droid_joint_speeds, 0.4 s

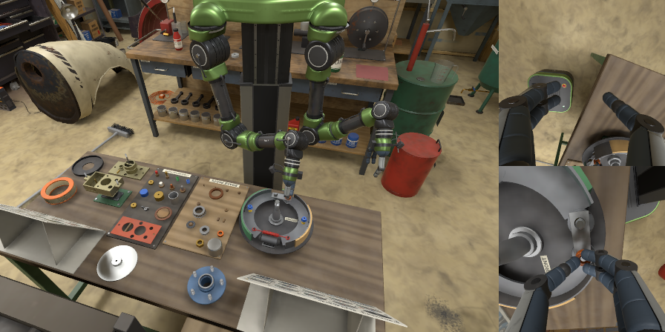R joints -53 10 108 -37 -98 -124, 402 102 98, 1 1 -100, -97 25 0, 2, tips 0 -11 146, 12 8 145, -12 8 145. L joints 57 -5 139 34 -106 142, 305 453 169, 1 -1 -100, 100 0 1, 61, tips 0 40 145, 12 -39 147, -12 -39 147. Torso joints 626. Base. Camera 1207 -6 998, -73 -5 -68, -5 100 -1

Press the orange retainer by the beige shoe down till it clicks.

[-0.01, 0.03, 0.08, -0.01, -0.09, -0.06, 0.97, 0.000, 0.003, 0.000, 0.000, 0.002, 0.003, 0.000, 0.001, 0.003, 0.01, 0.00, 0.01, 0.00, 0.00, 0.00, 0.51, 0.000, 0.000, 0.000, 0.000, 0.000, 0.000, 0.000, 0.000, 0.000, -0.001, 0.000, 0.000, 0.000]
